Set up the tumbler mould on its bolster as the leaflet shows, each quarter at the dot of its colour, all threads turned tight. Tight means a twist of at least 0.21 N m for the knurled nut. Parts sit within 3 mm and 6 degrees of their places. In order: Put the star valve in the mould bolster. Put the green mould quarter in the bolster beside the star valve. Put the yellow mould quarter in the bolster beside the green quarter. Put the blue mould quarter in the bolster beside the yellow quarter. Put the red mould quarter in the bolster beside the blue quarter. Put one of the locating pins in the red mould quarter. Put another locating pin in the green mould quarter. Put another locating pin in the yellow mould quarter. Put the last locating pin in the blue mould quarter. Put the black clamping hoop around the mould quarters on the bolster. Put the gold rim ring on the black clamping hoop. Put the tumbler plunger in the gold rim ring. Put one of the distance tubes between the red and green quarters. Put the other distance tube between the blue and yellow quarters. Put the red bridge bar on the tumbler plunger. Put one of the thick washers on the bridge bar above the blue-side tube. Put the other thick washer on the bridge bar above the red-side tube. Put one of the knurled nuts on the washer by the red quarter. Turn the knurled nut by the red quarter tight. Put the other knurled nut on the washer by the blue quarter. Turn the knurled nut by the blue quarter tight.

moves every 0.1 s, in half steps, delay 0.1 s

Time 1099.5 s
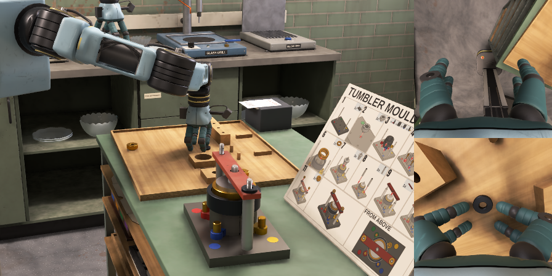C518 R499640642500600500483500401037t519473611i519527611m481527611r481473611e484568569 L430579710500600500568500426112t519566631i519434631m481434631r481566631e358538733

hold
Rt500501499i500494499m500494499r500506499
Ri500500499m500494499r500506499
hold
Rt500503499i500496498m500499499r500502499
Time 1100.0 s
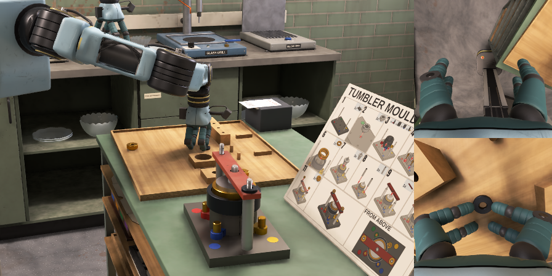C518 R499640642500600500483500401024t519480610i519520610m481515609r481485609e484568569 L430579710500600500568500426112t519566631i519434631m481434631r481566631e358538733

Rt500505498i500494497m500498498r500502498
Rm500499498
Ri500494497
Rt500503499i500495498m500499499r500501499
hold
R499498498t500503499i500495498m500498499r500502499
R500478491500504500500
